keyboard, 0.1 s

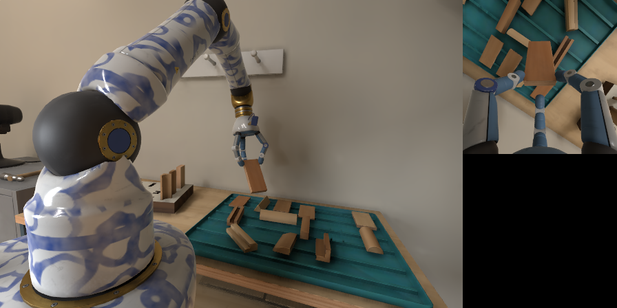R 62 136 745, 13 96 -24, -96 18 23, 52, tips 0 -36 147, 31 18 147, -26 15 146. Base. Camera 314, 0 15 99, 100 -3 0

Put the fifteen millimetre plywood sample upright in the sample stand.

> a15 f3 w7 k1 q5 l1 x15
